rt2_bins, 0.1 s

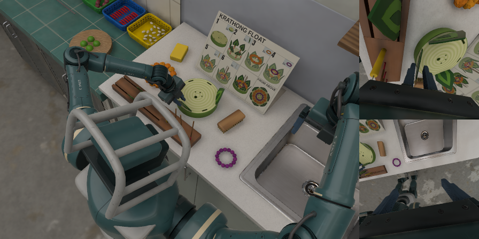R 372 -305 1456, 0 0 -100, 0 -100 0, 110. L 474 220 1010, 29 -26 -92, 95 1 30, 19. Base. Camera -86 -271 2109, 38 34 -86, 66 -75 0

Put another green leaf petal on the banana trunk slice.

0 128 128 128 128 128 128 0 123 133 144 131 126 128 185 128 128 128
